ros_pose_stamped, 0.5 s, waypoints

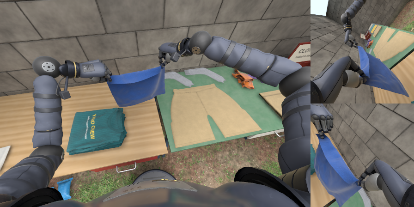R 620 -83 1224, 21 19 -96, 74 61 29, 0, tips 14 39 125, 17 51 125, 6 45 63, -10 43 56, -22 42 51. L 558 175 1196, 43 -22 -88, -12 95 -30, 0, tips 13 -39 125, 17 -48 124, 7 -45 62, -10 -43 56, -22 -42 51. Base. Head -5 55. Camera 122 -6 1596, 57 -5 -82, -9 -100 0
right_pose: {position: {x: 0.6205, y: -0.0834, z: 1.2242}, orientation: {x: 0.420, y: 0.896, z: 0.133, w: 0.058}}
right_gripper: {position: 0.0000}
right_thumb: {thumb_x: 0.0138, thumb_y: 0.0389, thumb_z: 0.1252}
right_index: {index_x: 0.0167, index_y: 0.0509, index_z: 0.1255}
right_middle: {middle_x: 0.0065, middle_y: 0.0450, middle_z: 0.0628}
right_ring: {ring_x: -0.0098, ring_y: 0.0430, ring_z: 0.0559}
right_little: {little_x: -0.0218, little_y: 0.0416, little_z: 0.0512}
left_pose: {position: {x: 0.5585, y: 0.1753, z: 1.1958}, orientation: {x: -0.092, y: 0.964, z: -0.136, w: 0.207}}
left_gripper: {position: 0.0000}
left_thumb: {thumb_x: 0.0126, thumb_y: -0.0388, thumb_z: 0.1252}
left_index: {index_x: 0.0172, index_y: -0.0477, index_z: 0.1244}
left_middle: {middle_x: 0.0066, middle_y: -0.0448, middle_z: 0.0625}
left_ring: {ring_x: -0.0103, ring_y: -0.0425, ring_z: 0.0560}
left_little: {little_x: -0.0218, little_y: -0.0415, little_z: 0.0508}
base: {forward: 0.0000, left: 0.0000, turn_left: 0.000}
head: {pan: -0.088, tilt: 0.960}

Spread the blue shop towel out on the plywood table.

right_pose: {position: {x: 0.5951, y: -0.0845, z: 1.2097}, orientation: {x: 0.438, y: 0.889, z: 0.120, w: 0.059}}
right_thumb: {thumb_x: 0.0194, thumb_y: 0.0741, thumb_z: 0.1078}
right_index: {index_x: 0.0236, index_y: 0.0176, index_z: 0.1068}
right_middle: {middle_x: 0.0065, middle_y: 0.0442, middle_z: 0.0634}
right_ring: {ring_x: -0.0099, ring_y: 0.0433, ring_z: 0.0557}
right_little: {little_x: -0.0210, little_y: 0.0409, little_z: 0.0514}
left_pose: {position: {x: 0.5632, y: 0.1847, z: 1.2002}, orientation: {x: -0.096, y: 0.974, z: -0.188, w: 0.085}}
left_thumb: {thumb_x: 0.0192, thumb_y: -0.0758, thumb_z: 0.1067}
left_index: {index_x: 0.0238, index_y: -0.0173, index_z: 0.1052}
left_middle: {middle_x: 0.0066, middle_y: -0.0448, middle_z: 0.0629}
left_ring: {ring_x: -0.0105, ring_y: -0.0421, ring_z: 0.0561}
left_little: {little_x: -0.0212, little_y: -0.0413, little_z: 0.0510}
head: {pan: -0.085, tilt: 0.960}
